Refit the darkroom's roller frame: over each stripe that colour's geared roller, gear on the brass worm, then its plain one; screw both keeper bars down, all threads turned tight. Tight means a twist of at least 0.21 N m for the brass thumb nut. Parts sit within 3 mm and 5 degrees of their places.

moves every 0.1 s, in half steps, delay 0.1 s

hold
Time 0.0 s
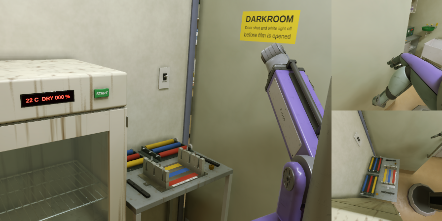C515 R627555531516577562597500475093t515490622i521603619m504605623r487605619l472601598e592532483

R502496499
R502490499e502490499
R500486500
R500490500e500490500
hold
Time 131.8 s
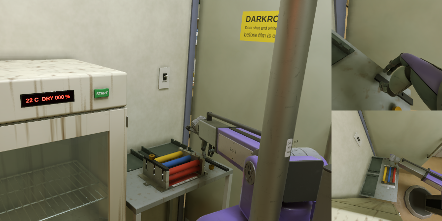C515 R561659602497600504575500566028t515526622i523568623m506569623r491531579l482532570e548605554

R534476458509504499500
R544484449503504500500
R543490450496504501500
R534492461491502501500
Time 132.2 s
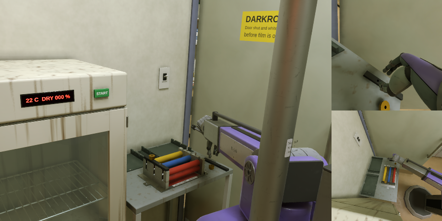C515 R568654593497600508577497564028t515526622i523568623m506569623r491531579l482532570e554602543

R518494480493502500500
hold
R502498499
hold
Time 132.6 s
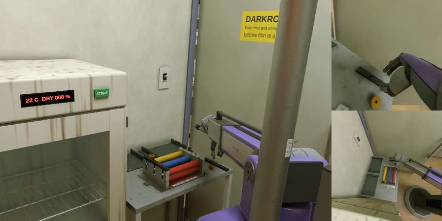C515 R571654590496600505577500563028t515526622i523568623m506569623r491531579l482532570e556600542

R502500499
R500510500
R498526501497500500500
R498536501
R498540501
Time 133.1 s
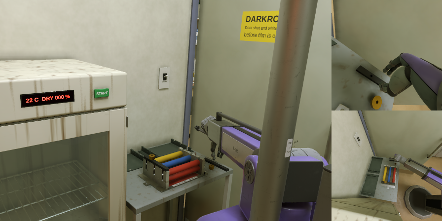C515 R571656590497600504577500563028t515526622i523568623m506569623r491531579l482532570e556602543

R500536500
R500528500
R502516499
hold
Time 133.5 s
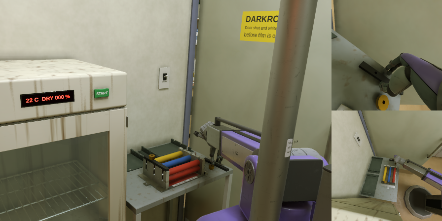C515 R570663591497600503577500563028t515526622i523568623m506569623r491531579l482532570e556609544

hold
hold
Rt500504500i500498500m500498500
Rt500506500i500495500m500495500
Rt500506500
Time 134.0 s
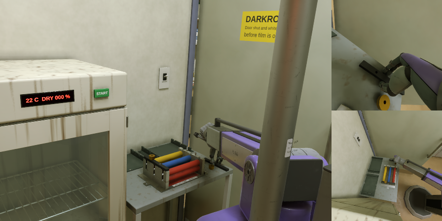C515 R570664591497600504577500563025t515528622i523567623m506568623r491531579l482532570e556609544

Rt500506500i500495500m500495500
Rt500505499i500495499m500495500
Rt500505499i500495499m500495500
Rt500502499i500499500m500499500
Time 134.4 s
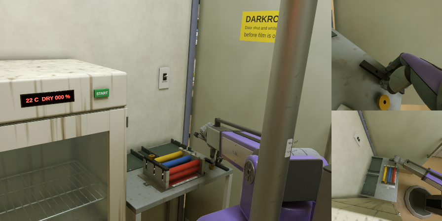C515 R570664591497600503577500563015t515532623i523562623m506563623r491531579l482532570e556609544

Rt501510496i500497499m500497498r500499497l500500499
Rt502516494i499494499m500494497r500499496l501499497
Rt502519492i499491498m499492496r500499496l502499496
R499492498t502517494r500499496l502499496
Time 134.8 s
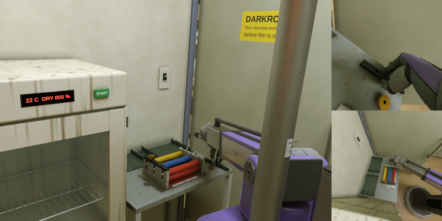C515 R570664591497600503577500563013t516534622i524563623m507562623r492531576l482531568e556609544

R499472498504500499500i498490498m499491497r500499496l502499496
R491452494510500500500r500499496l501499496
R467438482520500500500t502518493r500499496l501499496
R441432469527502500500i499492498r500499496
